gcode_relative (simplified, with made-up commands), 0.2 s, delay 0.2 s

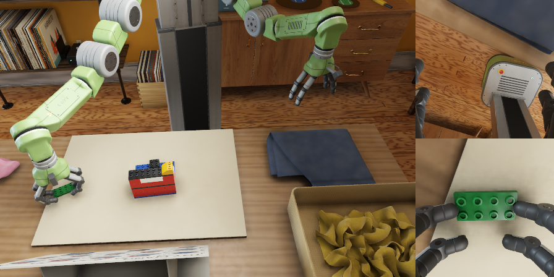R 549 -527 18, 0 -1 -100, -27 96 -1, 54, tips 18 -33 135, 18 37 136, -18 26 130, -18 -26 130. L 427 327 143, 0 0 -100, 20 -98 0, 126, tips 18 74 147, 18 -74 147, -18 -74 147, -18 74 147. Base. Camera 1218 -214 824, -69 15 -71, 23 97 -2

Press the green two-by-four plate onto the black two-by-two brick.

T1 G91 G1 X-0.1 Y0.9 Z7.0 A0.0 B0.0 C0.0 S38.5
